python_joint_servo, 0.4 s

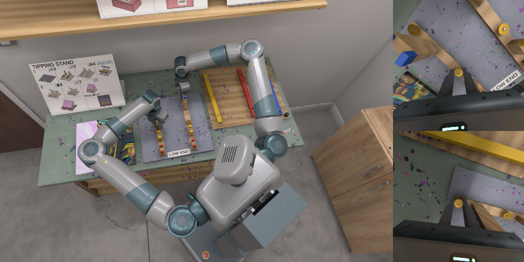R joints 113 32 -121 94 -71 71 163, 646 -203 52, 0 0 -100, -94 34 0, 27. L joints 97 20 -94 101 96 -87 -163, 573 26 53, 0 0 -100, -90 -43 0, 27. Torso joints 606. Base. Camera -43 283 1228, 35 -30 -89, -63 -77 1
right.servo_j([1.973, 0.561, -2.116, 1.647, -1.243, 1.237, 2.853])
right.gripper.move(0.027)
left.servo_j([1.692, 0.344, -1.643, 1.763, 1.669, -1.518, -2.852])
left.gripper.move(0.027)
torso.move(0.606)
base.move(0.000, 0.000, 0.000)

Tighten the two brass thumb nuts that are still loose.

right.servo_j([1.971, 0.559, -2.116, 1.642, -1.241, 1.237, 2.849])
right.gripper.move(0.042)
left.servo_j([1.693, 0.344, -1.643, 1.763, 1.672, -1.520, -2.853])
left.gripper.move(0.042)
